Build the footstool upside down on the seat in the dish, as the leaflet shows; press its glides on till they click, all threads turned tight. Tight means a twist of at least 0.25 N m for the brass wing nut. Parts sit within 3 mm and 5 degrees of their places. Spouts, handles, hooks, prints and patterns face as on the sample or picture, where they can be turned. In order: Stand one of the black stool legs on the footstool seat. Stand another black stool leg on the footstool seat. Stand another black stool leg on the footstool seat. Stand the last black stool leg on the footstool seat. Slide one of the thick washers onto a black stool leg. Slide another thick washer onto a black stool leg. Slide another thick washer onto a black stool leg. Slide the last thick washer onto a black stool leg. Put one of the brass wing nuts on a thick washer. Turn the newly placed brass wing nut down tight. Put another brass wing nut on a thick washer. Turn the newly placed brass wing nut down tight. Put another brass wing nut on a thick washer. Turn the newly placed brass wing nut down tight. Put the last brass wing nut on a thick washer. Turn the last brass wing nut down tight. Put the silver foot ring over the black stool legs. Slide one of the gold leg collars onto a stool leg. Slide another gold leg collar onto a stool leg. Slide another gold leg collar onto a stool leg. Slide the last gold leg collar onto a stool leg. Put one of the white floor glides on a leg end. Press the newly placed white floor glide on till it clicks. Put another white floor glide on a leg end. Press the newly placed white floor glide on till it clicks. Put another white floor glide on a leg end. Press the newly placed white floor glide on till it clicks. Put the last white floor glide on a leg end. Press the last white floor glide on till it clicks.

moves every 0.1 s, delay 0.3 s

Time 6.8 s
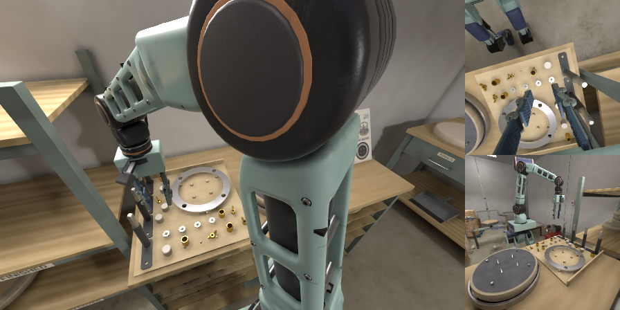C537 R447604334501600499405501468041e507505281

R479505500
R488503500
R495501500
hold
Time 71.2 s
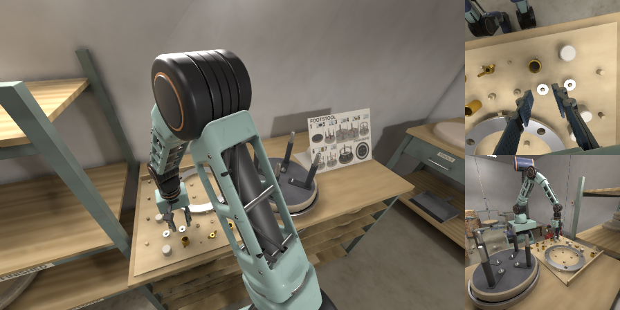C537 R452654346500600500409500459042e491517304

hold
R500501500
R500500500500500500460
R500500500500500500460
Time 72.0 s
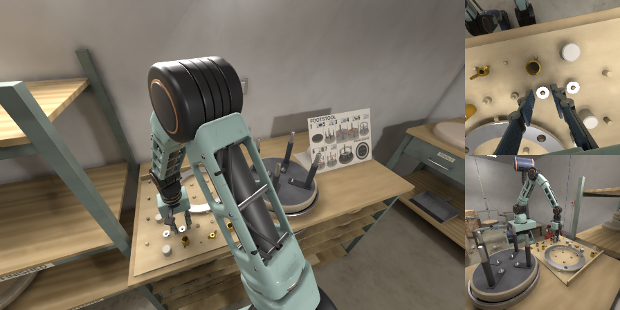C537 R452659346500600501408501460030e489519306

hold
hold
hold
hold
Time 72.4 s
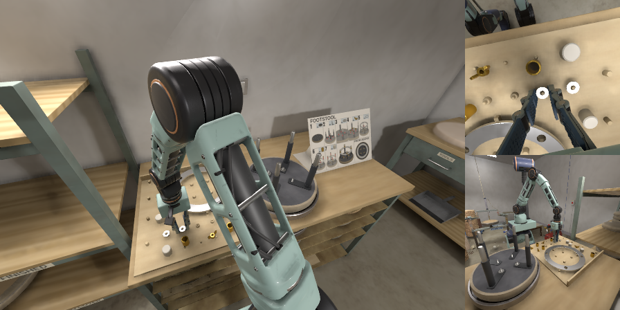C537 R452659346500600501408501460025e489519306

R501490501
R505479503
R517473510
R529472517
R540475524499500500500
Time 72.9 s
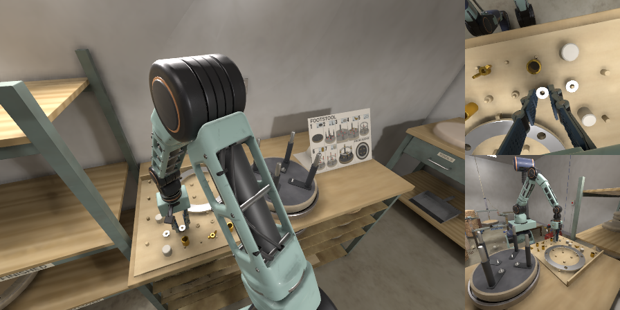C537 R452656346500600501408500460024e490518305

R546480528
R549485531
R550488531
R549490531
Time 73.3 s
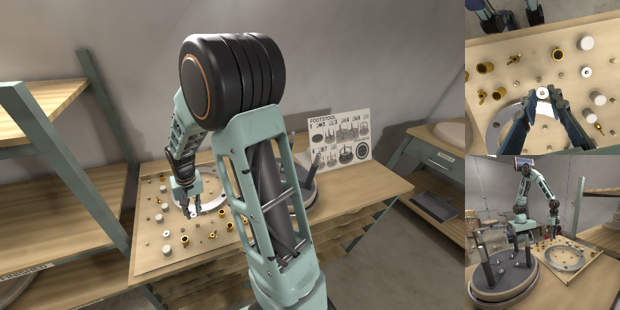C537 R466645354500600500409500460024e500513302

R549490532
R550492531
R550493531
R551494530
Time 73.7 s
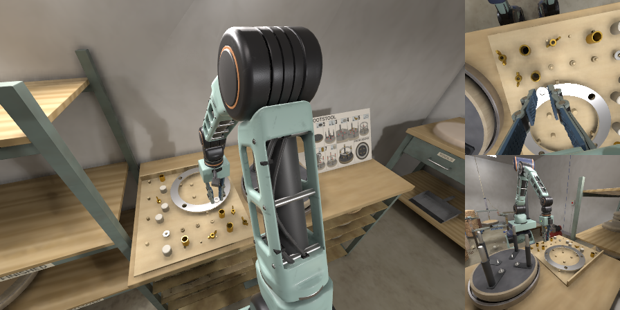C537 R488640368500600500409500460024e509512304

R552493528
R554494525
R555496522
R556497519
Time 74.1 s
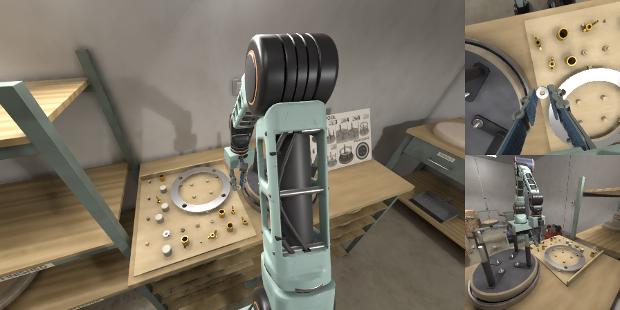C537 R510636381500600500409500460024e517514310

R558498516
R557500514
R558501513
R553502511
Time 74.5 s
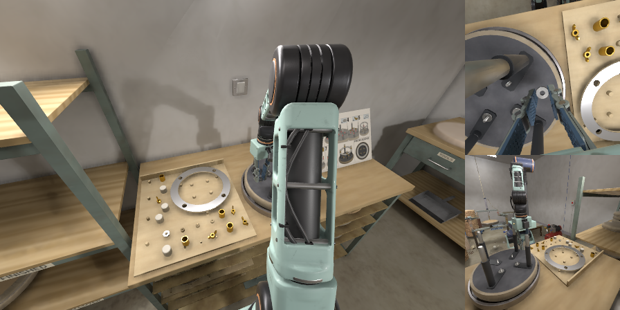C537 R534635390500600500409499460024e525517315

R549503509
R540503507
R530504505
R519504504
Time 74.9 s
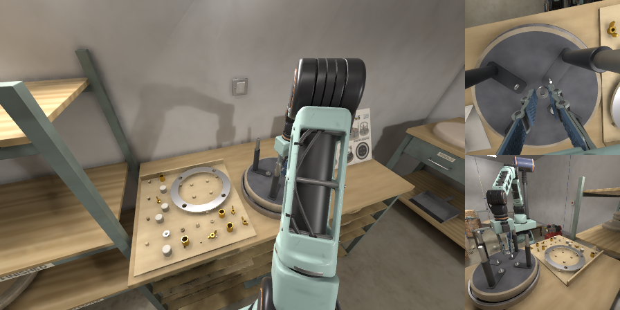C537 R558635395499600500409499460024e535521321

R511503502
R505502501
hold
hold
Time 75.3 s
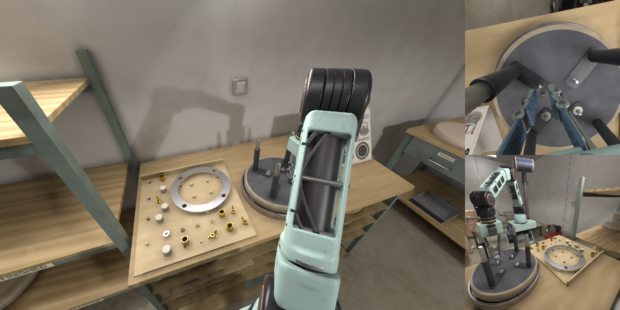C537 R569637397500600500408499460024e541526324

hold
R499502499500499500500
R499505499
R500506500
R500506500
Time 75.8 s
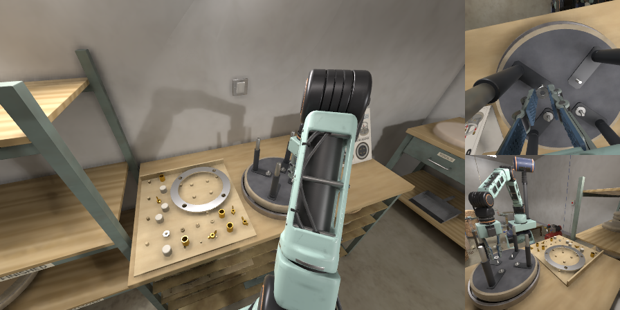C537 R571637397500600500408500460024e542526325

R500506500
R500506500
R500506500
R500506499
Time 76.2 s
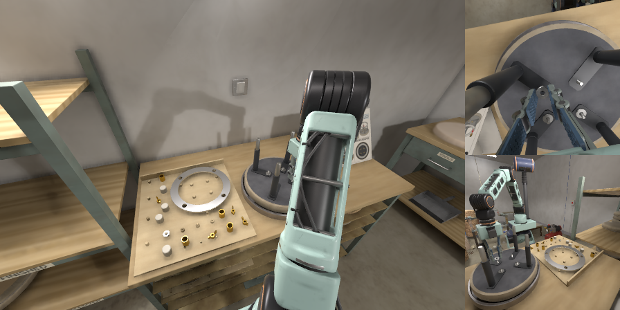C537 R571639397500600500409500459024e542527325

R500506499
R500507500
R500506500
R500504500
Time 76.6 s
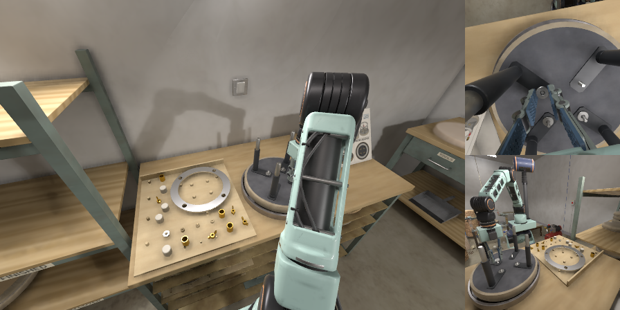C537 R571642397500600500409500459024e542528326

R500503500
R500503500
hold
hold
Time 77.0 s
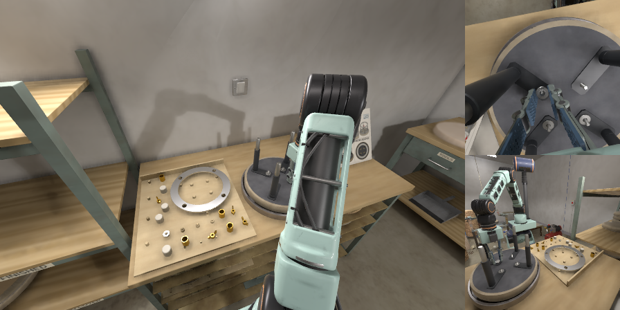C537 R571644397500600500409500459024e543528327

hold
R500500500500500499511
hold
hold
hold
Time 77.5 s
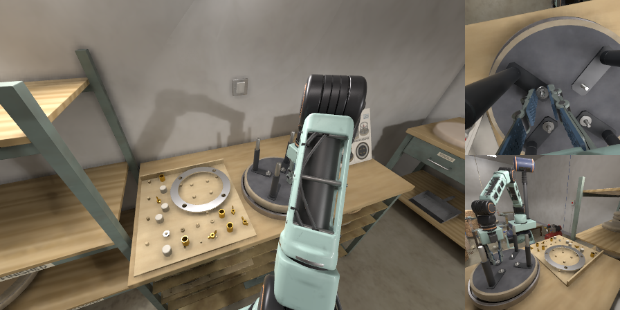C537 R570645397500600500409500459024e543529327

R500494501
R500483500
R494474498501500500506
R484471495
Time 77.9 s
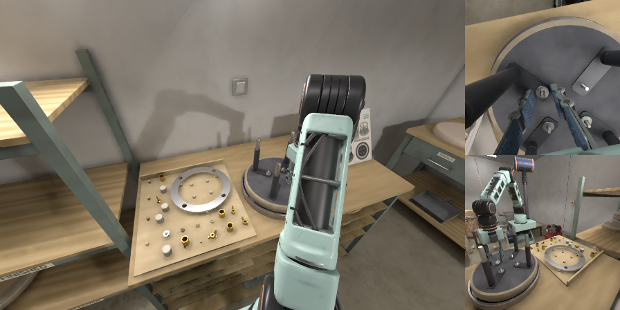C537 R571645397501600500409501459036e542529327

R470473492
R455479488
R445487484
R442495482499500501500
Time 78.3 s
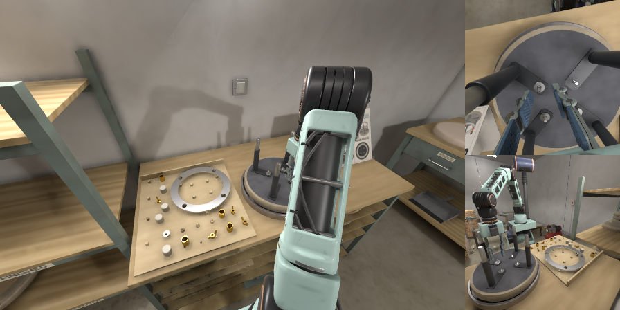C537 R567636396501600501409501459042e540524323

R443501480
R443506477
R444509474
R444511472
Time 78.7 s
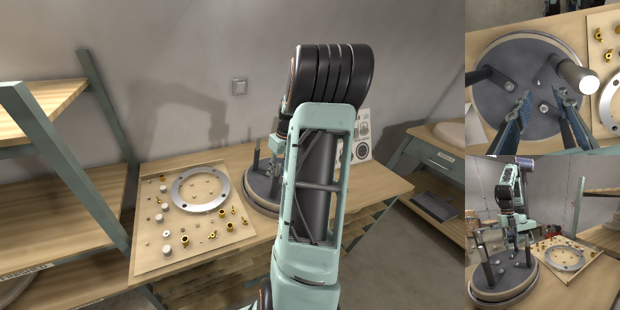C537 R546629390501600501409501459042e530516314

R445512472
R447512473
R445513473
R445513474
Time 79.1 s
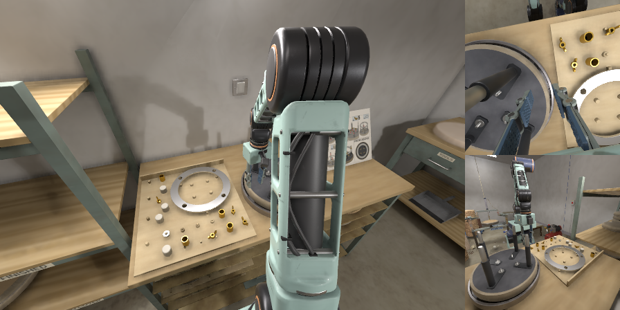C537 R524632380500600501409501459042e522512306

R446512475
R445512474
R445513474
R445513475
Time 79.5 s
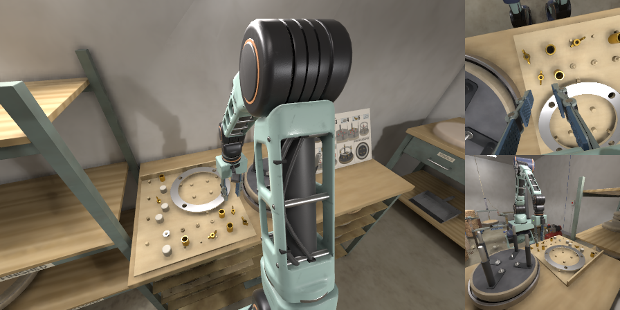C537 R497638367501600501409501459042e514510303

R445513475499500501500
R445512476
R446512477
R450512478
